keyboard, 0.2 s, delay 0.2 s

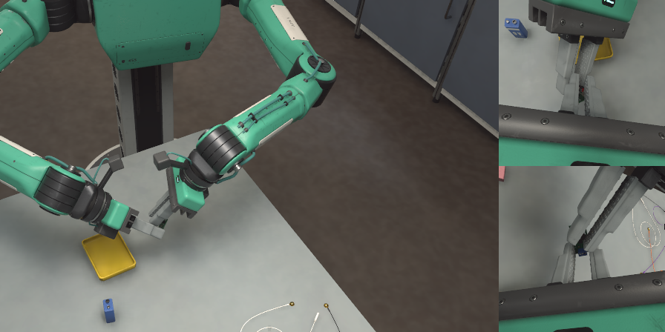R -110 941 719, 79 61 7, 50 -57 -65, 19. L -108 911 734, -57 81 -14, -19 3 98, 9. Camera 1030, 6 71 70, 100 -9 0

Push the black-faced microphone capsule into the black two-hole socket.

R> x19 L> d2 f1 x2
